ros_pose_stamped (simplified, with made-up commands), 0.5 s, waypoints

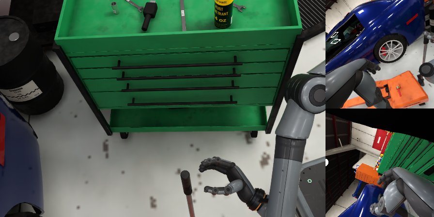R 658 -79 955, 94 -22 27, -20 -97 -11, 56, tips 17 10 124, 27 82 125, 6 83 124, -16 84 121. L 557 241 1024, 0 0 -100, -100 0 0, 96, tips 17 13 122, 29 -106 123, 6 -107 125, -18 -107 121. Camera 753 206 1907, -3 -49 -87, -95 28 -12
right_pose: {position: {x: 0.6579, y: -0.0785, z: 0.9547}, orientation: {x: 0.596, y: -0.103, z: 0.795, w: 0.048}}
right_gripper: {position: 0.0558}
right_thumb: {thumb_x: 0.0165, thumb_y: 0.0105, thumb_z: 0.1236}
right_index: {index_x: 0.0268, index_y: 0.0824, index_z: 0.1249}
right_middle: {middle_x: 0.0056, middle_y: 0.0832, middle_z: 0.1245}
right_ring: {ring_x: -0.0159, ring_y: 0.0835, ring_z: 0.1212}
left_pose: {position: {x: 0.5567, y: 0.2413, z: 1.0237}, orientation: {x: 0.708, y: -0.706, z: -0.001, w: 0.000}}
left_gripper: {position: 0.0960}
left_thumb: {thumb_x: 0.0169, thumb_y: 0.0127, thumb_z: 0.1219}
left_index: {index_x: 0.0291, index_y: -0.1060, index_z: 0.1235}
left_middle: {middle_x: 0.0056, middle_y: -0.1069, middle_z: 0.1246}
left_ring: {ring_x: -0.0180, ring_y: -0.1070, ring_z: 0.1210}

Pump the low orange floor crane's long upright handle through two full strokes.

right_pose: {position: {x: 0.6610, y: -0.0752, z: 0.9507}, orientation: {x: 0.545, y: -0.135, z: 0.826, w: 0.045}}
right_gripper: {position: 0.0560}
right_thumb: {thumb_x: 0.0170, thumb_y: 0.0105, thumb_z: 0.1238}
right_index: {index_x: 0.0270, index_y: 0.0824, index_z: 0.1248}
right_middle: {middle_x: 0.0056, middle_y: 0.0836, middle_z: 0.1246}
right_ring: {ring_x: -0.0161, ring_y: 0.0833, ring_z: 0.1212}
left_pose: {position: {x: 0.5562, y: 0.2409, z: 1.0240}, orientation: {x: 0.708, y: -0.707, z: 0.000, w: 0.000}}
